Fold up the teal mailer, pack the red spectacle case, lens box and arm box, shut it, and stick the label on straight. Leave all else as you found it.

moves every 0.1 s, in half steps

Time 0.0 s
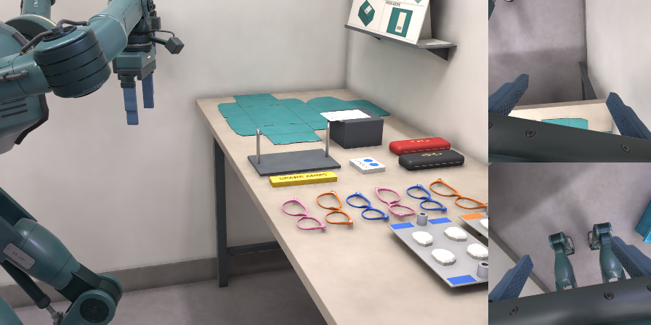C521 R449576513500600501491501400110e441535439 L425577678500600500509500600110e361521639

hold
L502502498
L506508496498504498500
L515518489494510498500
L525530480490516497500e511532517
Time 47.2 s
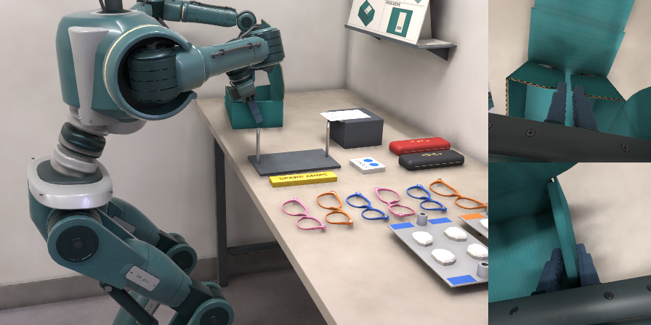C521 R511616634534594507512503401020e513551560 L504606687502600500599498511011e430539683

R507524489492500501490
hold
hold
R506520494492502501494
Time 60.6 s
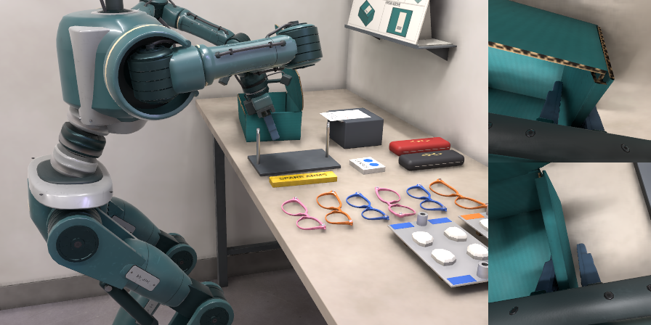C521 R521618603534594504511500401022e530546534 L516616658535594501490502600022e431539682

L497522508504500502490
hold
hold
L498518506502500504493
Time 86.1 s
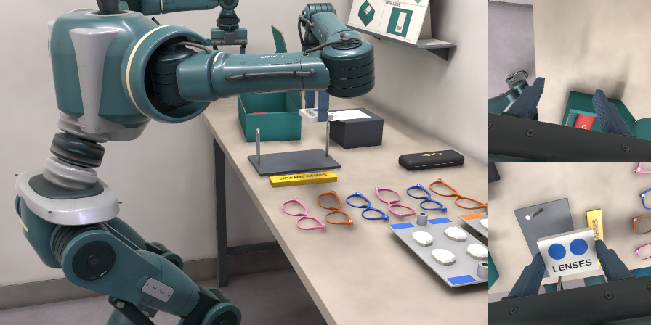C521 R538587548501600500524500403068e545545475 L489588676500600500600500509069e416536662

R369494547500508502500
R380496566500510502500
R396496589500510500500
R415498608500508500500
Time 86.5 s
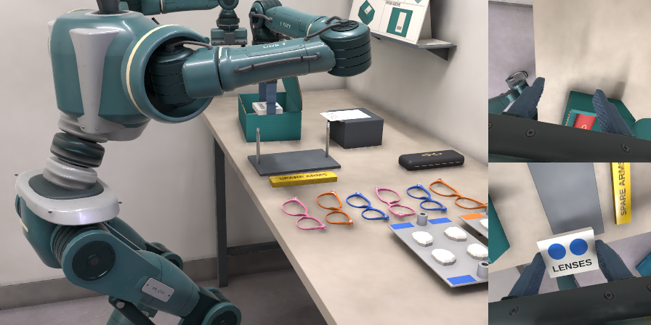C521 R514587559500600500519500402068e547540497 L489588676500600500600500509069e416536662

R442502626502508502500e477484640
R471504638502508502500
R489504643502506500500
R499508642502504500500
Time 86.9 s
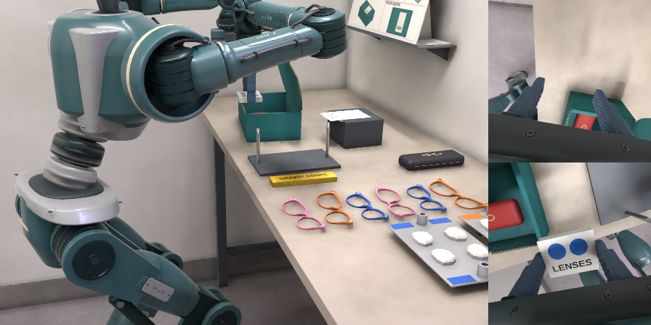C521 R503587591500600499512499401068e540538526 L489588676500600500600500509069e415536662

R508510644502504498500
R515512639504504498500
R528526620
R541540602502502500500
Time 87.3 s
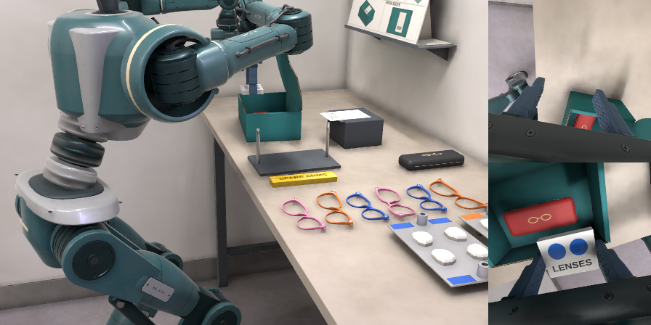C521 R505589617500600499510499401068e526541548 L489588676500600500600500509069e415536662

R541566573
R529604540
R519604517
R510566505
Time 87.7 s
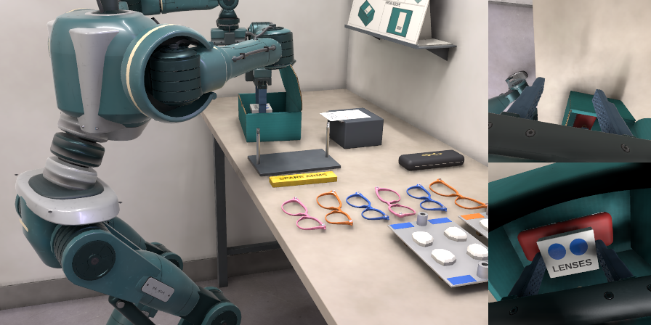C521 R512609631499600499509499400068e518551556 L489588676500600500600500509069e415536662

R504526502502500498515 L500500500
R500508500
hold
hold
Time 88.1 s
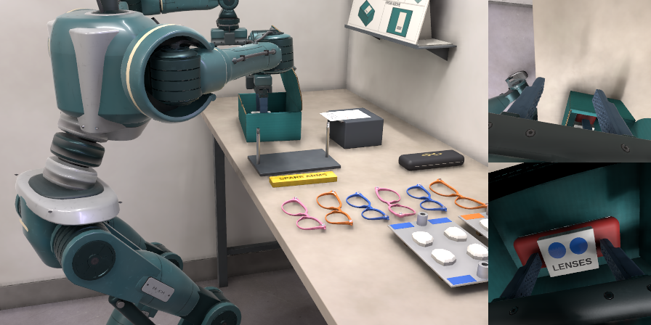C521 R513612631500600500509500400083e518553556 L489588676500600500600500509069e416536662

hold
hold
R500438500
R492382495
R464386468500498500500
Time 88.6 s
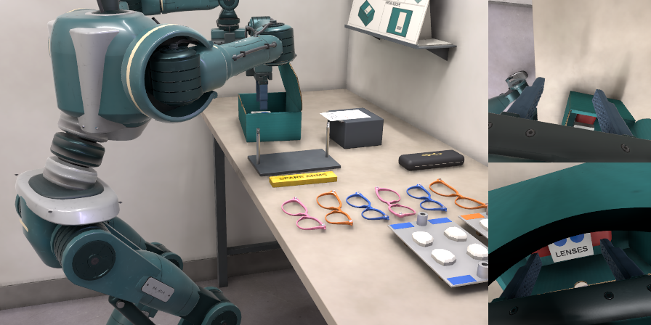C521 R513603631500600500509500400083e519546555 L489588676500600500600500509069e416536662

R442426438
R454456407500496500500
R476474381498496502500
R491486366498496502500
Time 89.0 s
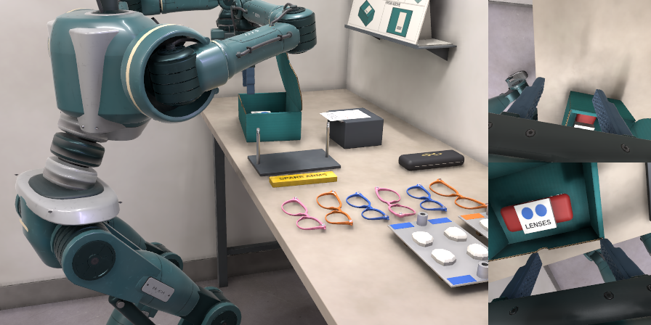C521 R503588615501600501512501401083e531539541 L489588676500600500600500509069e416536662

R497492360
R502496354498498502500e554492384
R508498351498496502500
R514500351496496502500
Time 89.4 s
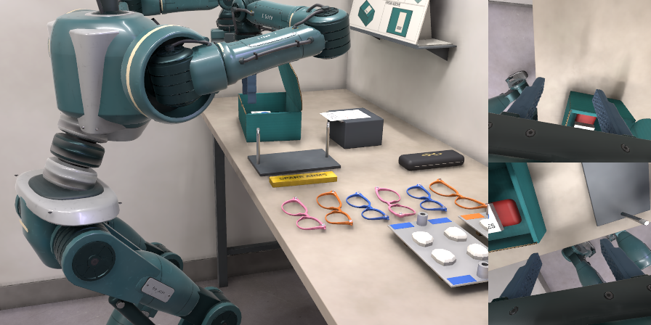C521 R504586580500600502514502401083e544537516 L489588676500600500600500509069e416536662

R520502350496496502500
R528504354
R536506355498496500481
R549506362498496500500e473526329
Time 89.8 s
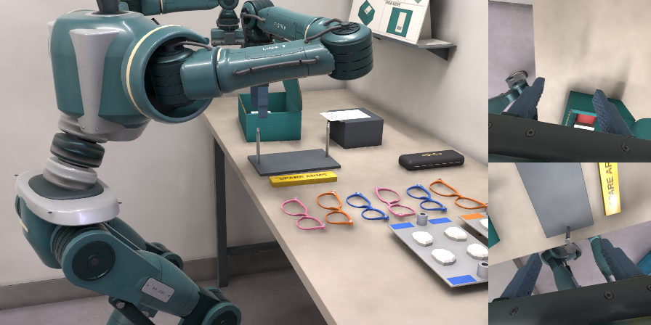C521 R510586548501600501517501401078e546542482 L489588676500600500600500509069e416536662

R562508372496496502500e451524335
R578534415496496502500
R594568470
R576602499498498500500
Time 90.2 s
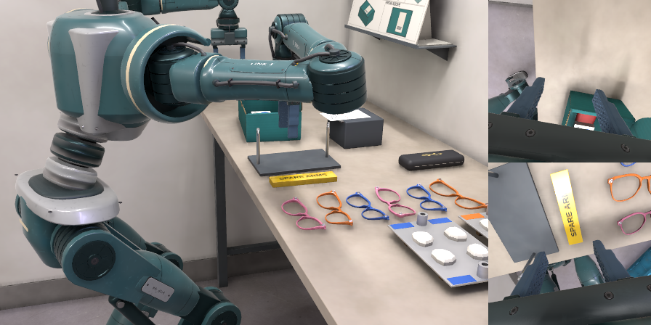C521 R527593530500600501519501402064e538548456 L489588676500600500600500509069e416536662

R540628501
R514600499
R504544500
hold
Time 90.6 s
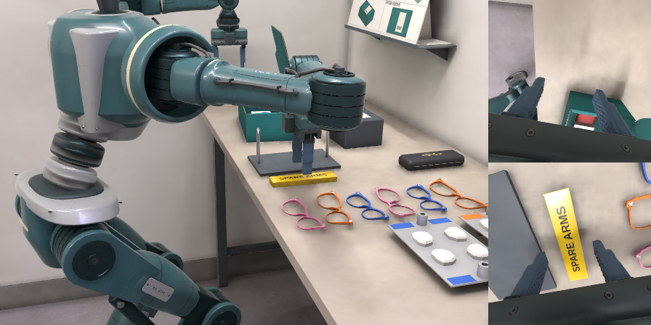C521 R533612531500600500520500402064e537555456 L489588676500600500600500509069e416536662

hold
R530512502e502512502 Le500506498
R555522506500500500484
R538522505
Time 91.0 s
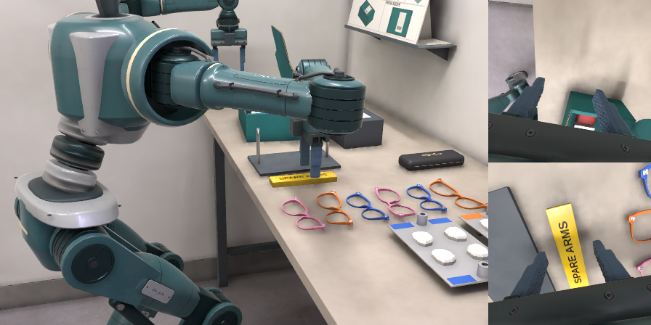C521 R539615532500600500520500402061e538557456 L489589676500600500600500509069e416537662

R514518501
R502518500
R500518500500500500489
R498512500
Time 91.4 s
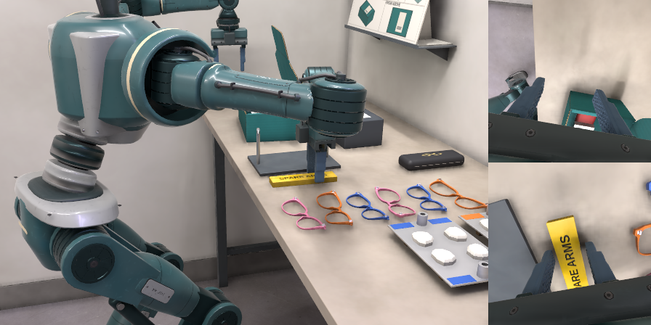C521 R541619532500600500520500402040e538558457 L489588676500600500600500509069e416536662

R500506500
hold
hold
R500500500500500500491
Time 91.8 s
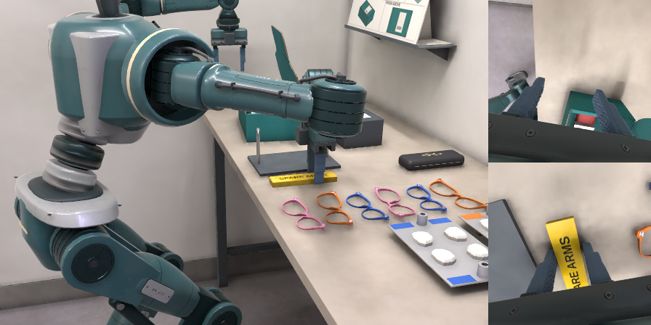C521 R541620532500600500520500402037e538558457 L489588676500600500600500509069e416536662

hold
hold
hold
R500498500500500500494
R500490500
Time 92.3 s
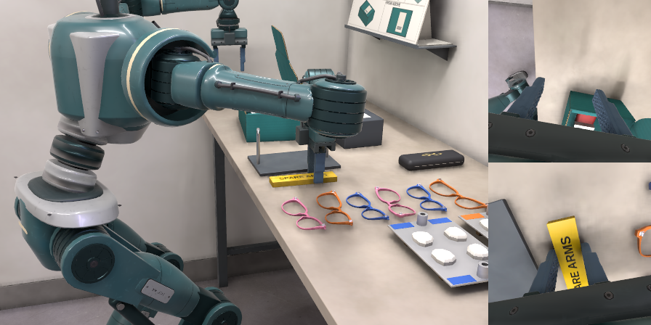C521 R541619532500600500520500402033e538558457 L489588676500600500600500509069e416536662

R500478500
R500450500
R500424500
R498414500
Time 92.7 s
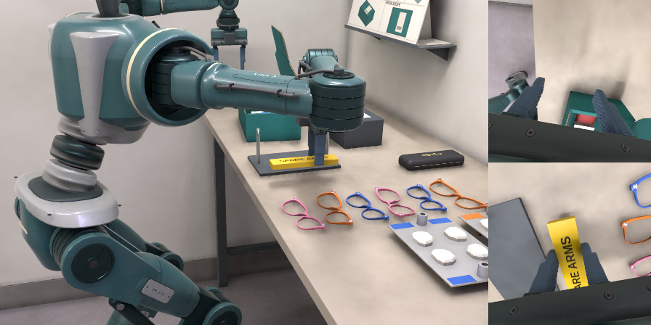C521 R541607532500600500520500402033e538555456 L489588676500600500600500509069e416536662

R500414500
R500414500
R500422500
R500452500
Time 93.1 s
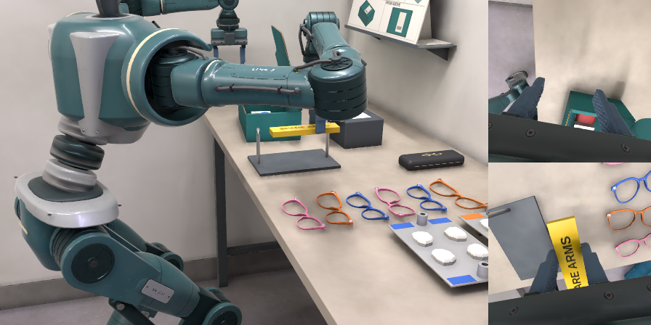C521 R540589532500600500520500402033e538550458 L489588676500600500600500509069e416536662

R500484500
hold
hold
R440496496500526500500e496486494
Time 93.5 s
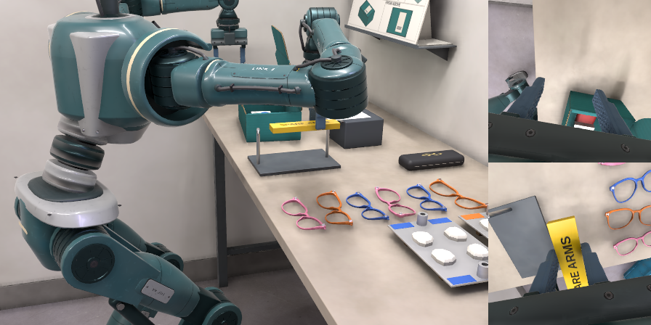C521 R539588532500600500517500401033e539550458 L489588676500600500600500509069e416536662

R383492496500552500500
R379490524500564498500
R398494563500570500500
R420496596500572502500
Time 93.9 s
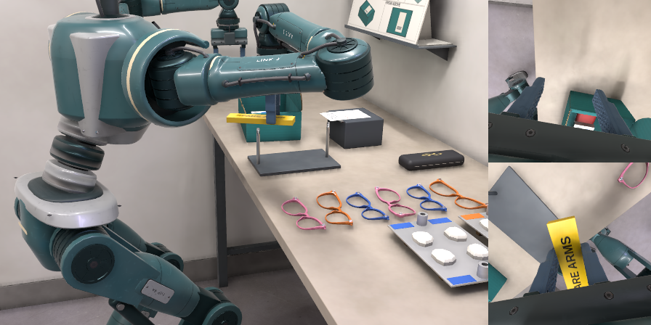C521 R517587537501600500475500403033e543545468 L489588676500600500600500509069e416537662

R438498616500572502500
R453500631502570500500e512462656
R465500639502568498500
R478502644502564500500
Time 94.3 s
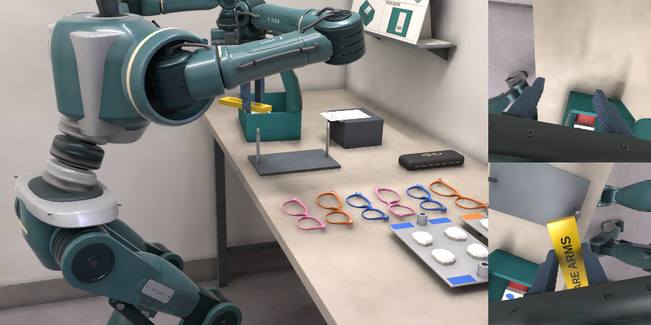C521 R505586568500600499425500434033e546537502 L489588676500600500600500509069e416536662

R488504645502560500500
R496506645502556498500
R500506644504552498500
R506508644504548500500
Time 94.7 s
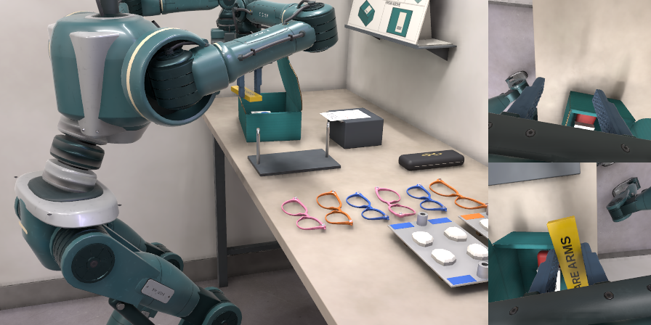C521 R504587600500600499405499469033e537536529 L489588676500600500600500509069e416536662

R511510642504544498500
R522518627502532498500
R533526608502518498500
R538554584504510500500
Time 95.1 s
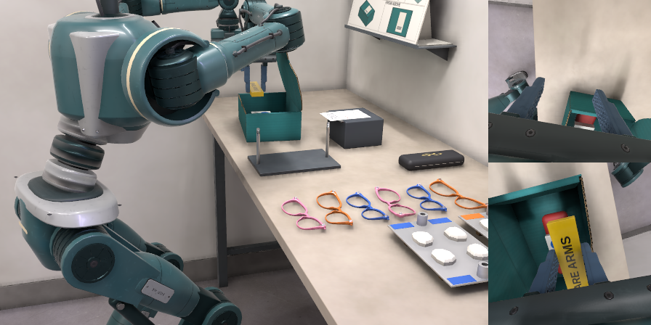C521 R509592625499600499401499490033e523539550 L489588676500600500600500509069e416536662

R532596556
R524598528502500498500
R511562511
R504526502502500498514
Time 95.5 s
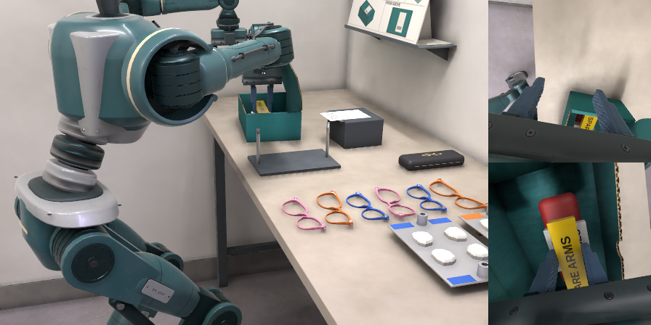C521 R513608631500600500400500491033e518549556 L489588676500600500600500509069e416536662

hold
hold
hold
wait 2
R500500500500500500481
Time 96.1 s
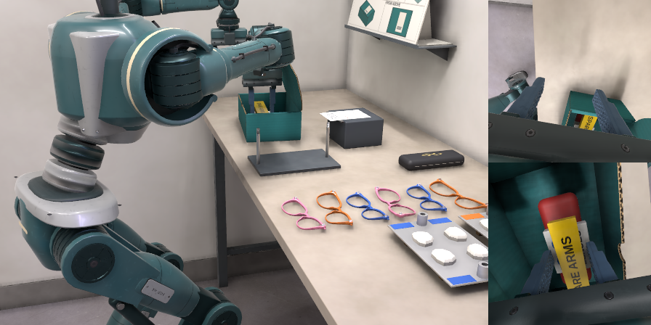C521 R513609631500600500400500491047e518550556 L489588676500600500600500509069e416536662

hold
hold
hold
hold
hold
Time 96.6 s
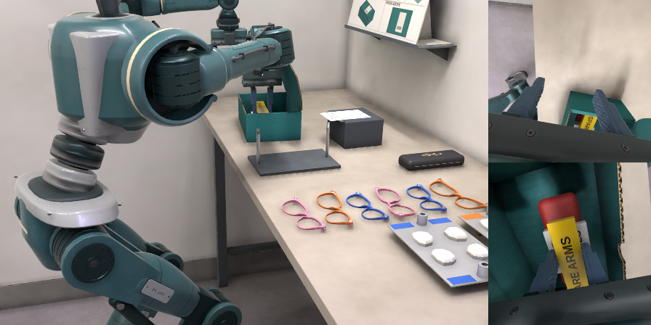C521 R513609631500600500400500491033e518550556 L489588676500600500600500509069e416536662

R499498492500500500494
R503492480
R504494470
R502504468
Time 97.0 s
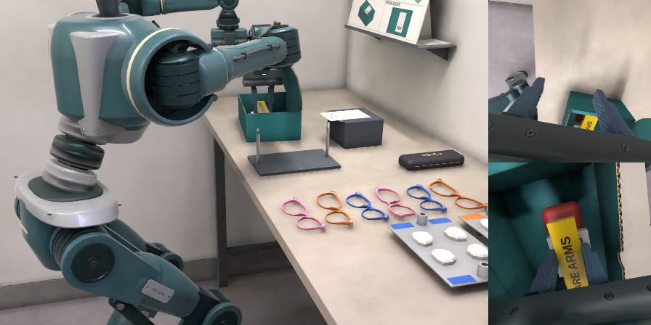C521 R513608627501600501400501491033e522549552 L489588676500600500600500509069e416536662

R502508476498500502514
R501504488
R500502496500500500500
hold
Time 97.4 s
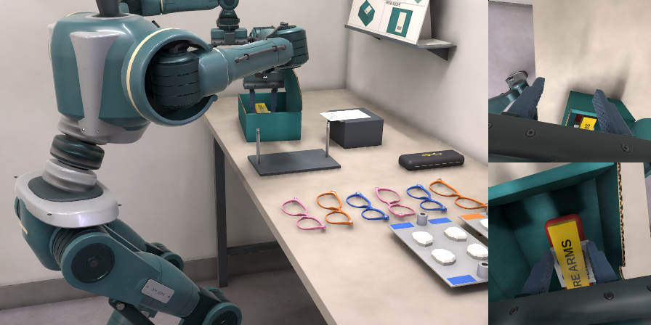C521 R514609624500600500400500491047e525549549 L489588676500600500600500509069e416536662

R500500500
hold
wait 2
R498450500 L524456506497500492483
R490402499 L551412513495500484500
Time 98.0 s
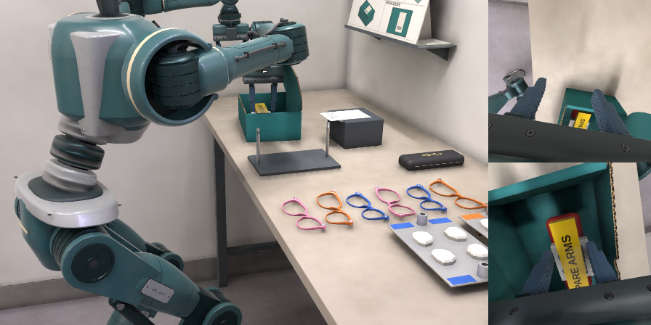C521 R513602624500600500400500491047e525547549 L493582678504600498599496509060e417535661

R465396484502500496500 L567398506495502480500
R444416466504500494500 L576412495493502480500
R458424441503500492500e521440455 L589432480493502480500
R482428417503500492505 L598458467495500482500
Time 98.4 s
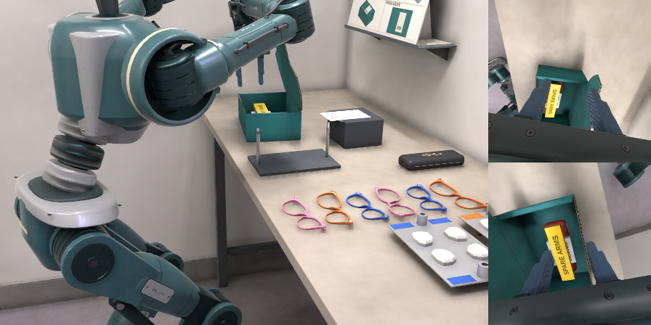C521 R504583614506600503401506491047e527534544 L511564675518598493598482509052e430530656

R504432404504500494500 L596502462497500486500
R515436401504500494500 L584534462497500490500e552512474
R534438406503500492500 L549532477498500494500
R551440418503498490500
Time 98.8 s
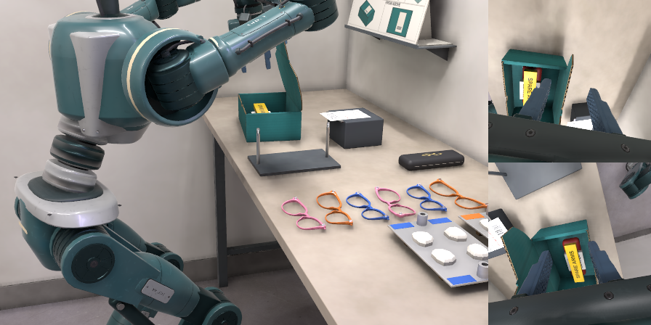C521 R510568593512599507401513491052e536524525 L525568669524597491597477509052e442531650

R571448451505498488500 L500500502
R585462488507500485500 L500500502
R588500522505500488500
R575534539503500490500
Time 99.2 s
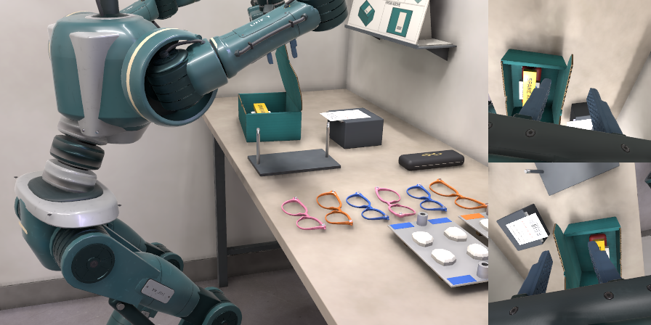C521 R527564592521597512403522491052e539523515 L525568669525597492597476509052e442531650

R544530531
R513510511
hold
hold
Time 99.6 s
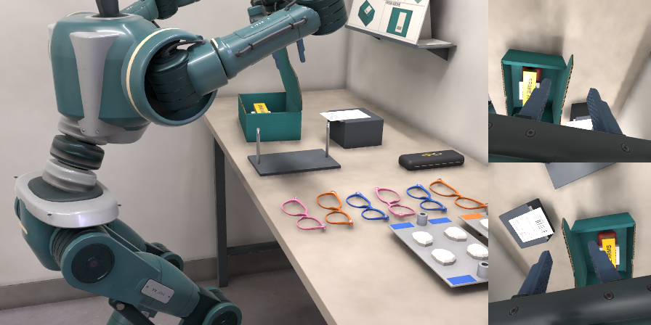C521 R531567595523597512403524491052e539525517 L525568669525597492597476509052e442531650

R502500500500498500500 L492502499494476498500
R502500500500496500500 L484504495488452499500
L480504493486446499500
L482504493488450499500
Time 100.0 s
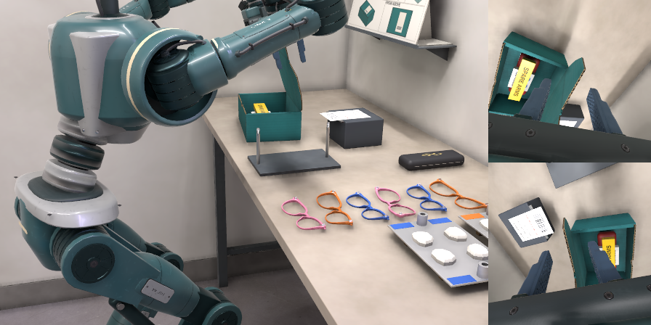C521 R531567595523597513404524489052e539525516 L522569668528596492588477542052e436532654

L488502497492468501500
hold
hold
R504518504500500500484 L506518498500500500484
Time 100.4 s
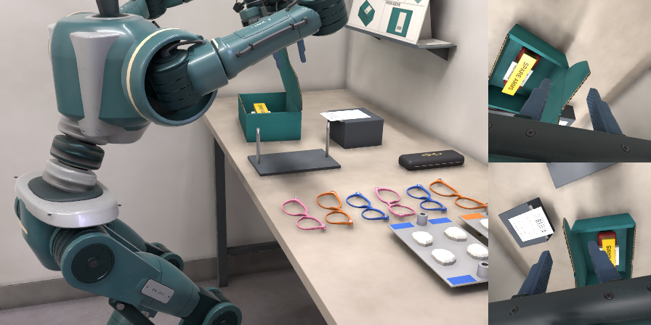C521 R531567595523597513404524489051e539525516 L521569668529595493584478550052e433532655

R508538505 L512536497e504508500
R510546505 L514546497
R510542505500500500462 L512540497500500500460
R506528504 L508538495500502502464
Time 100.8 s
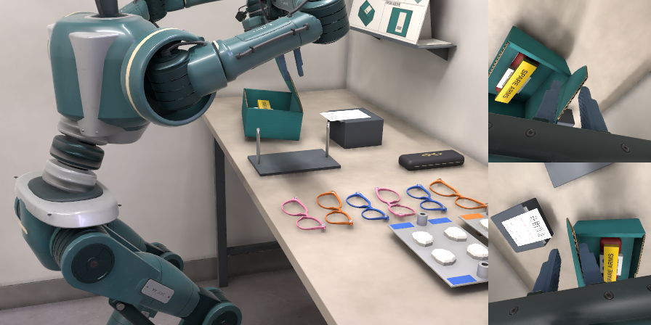C521 R533576596523597513404524489022e541530517 L523577667530595494583477551023e434534655

R504514504 L506528498
R500502500500504498500 L500510498498496500500
R494500498504510498500 L496502498496490498500
R486508499508530501500 L492504499494476498500
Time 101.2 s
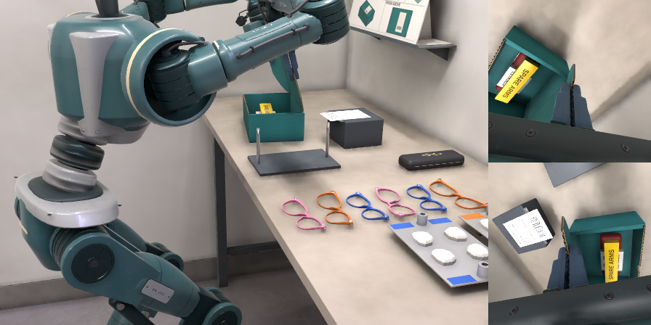C521 R533576596525596513404526494003e541530517 L524579666530595494582477553002e434535656

R482512499512552503500e494490506 L490506497490462501500
R474512504514562503500 L487508493486454501500
R472514506516566503500 L485508491486450499500
R474516508518570501500 L485508489486448497500e466490508
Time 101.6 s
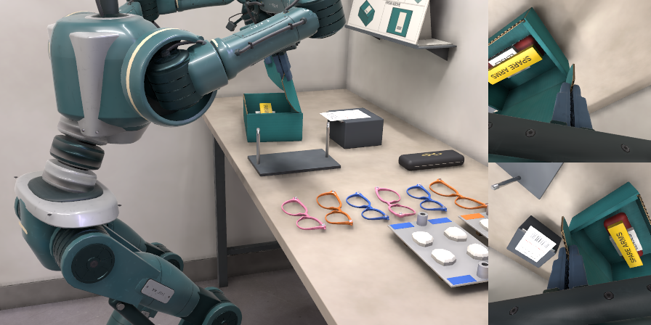C521 R528577597532594512414524545002e539527520 L521580664535593496557482580002e428535658

R473516512520572501500 L485508489486446497500
R473516516520570501500 L487508489486448497500
R473518518522568499500 L487508487484448495500
R475518520524568496500 L489508487484448493500
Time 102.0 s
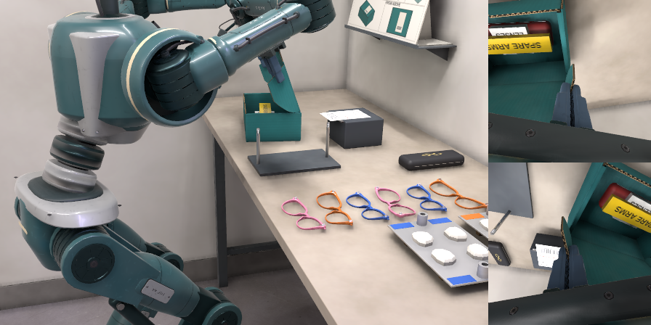C521 R523579601542591508450515585002e535526528 L518582660542591500522490597002e421534660

R477518522526568496500 L491506485483448491500
R482520525528568496500 L493508482481448489500e474494504
R484524525529564490500 L493512484483452483500e470494504
R479536519526542474500 L483524489492472468500e437520514
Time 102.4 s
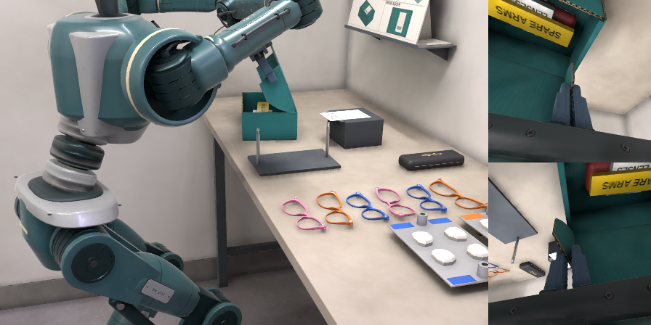C521 R520580604551586504493500600009e529525536 L516582658551586506484502599003e415533661

R471550512515516457500 L473540492501492454500e407544518
R467568510509504451500 L468558494505502450500
R470582508505504452500 L470574494505504454500
R509504507500502498500 L510502505497500518500
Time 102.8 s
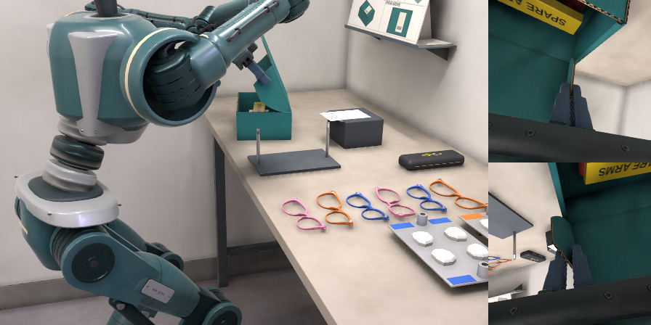C521 R516580604567574507494496600010e523523542 L512586657579560509484505599003e395544664

hold
R512508501
hold
hold
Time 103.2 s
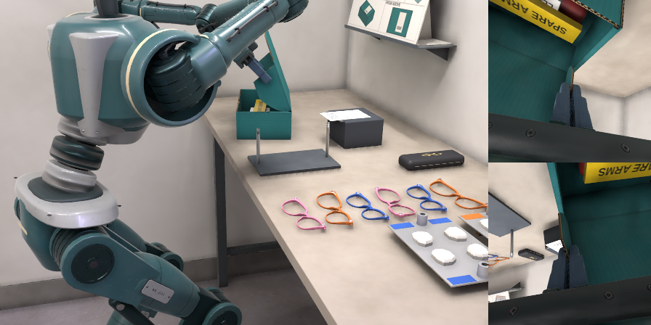C521 R517580605568573507494497600003e523522542 L514584657568572508485504599003e402538663

hold
hold
R500500500500500500500 L500500500500500500500
hold
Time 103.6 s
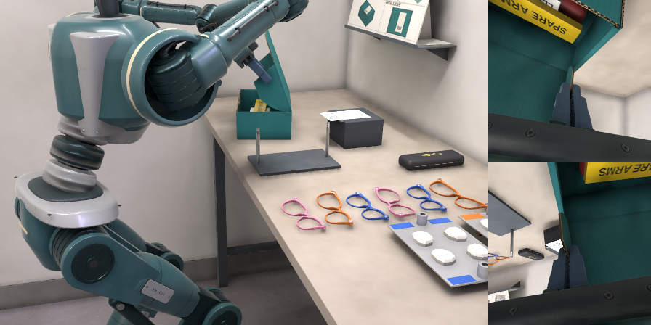C521 R517580606568573506493498600002e522522543 L514584657568573508485504599002e402538663

L502500502
hold
R500500500500500500500 L500500500500500500500
hold
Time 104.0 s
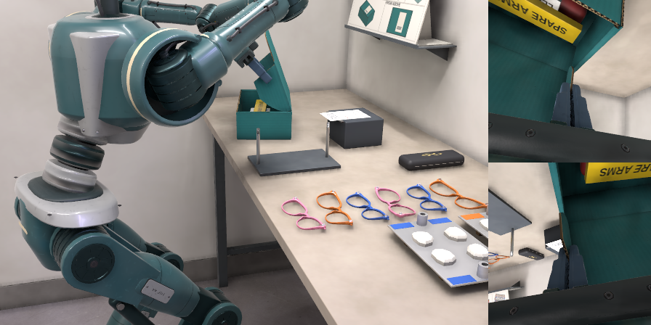C521 R517580606568573505493499600002e522522543 L514584657568573508485503599002e402538663

hold
hold
R500500500502500500515 L500500500500500500515
hold
hold
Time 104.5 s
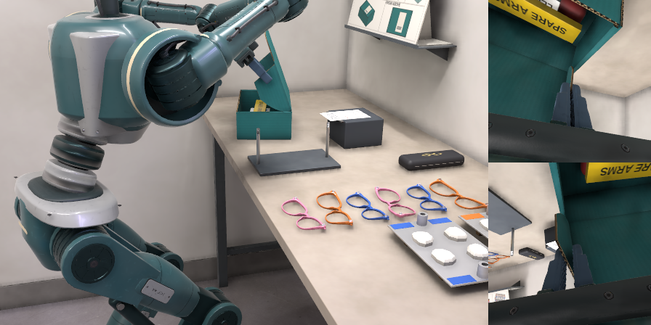C521 R517579605568573505493499600011e522522543 L514584657568573508486503599002e402538663

hold
hold
hold
hold
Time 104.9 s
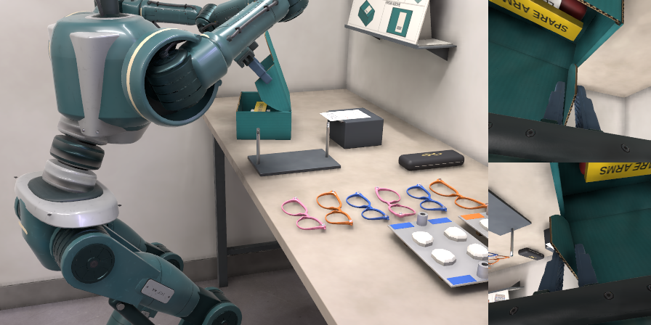C521 R517579605568573506493498600017e522522543 L514584657568573508485503599017e402538663

hold
L500500500
R500506502503508510500 L505498508499500510500
R498512504503514520500 L509498517497506522500
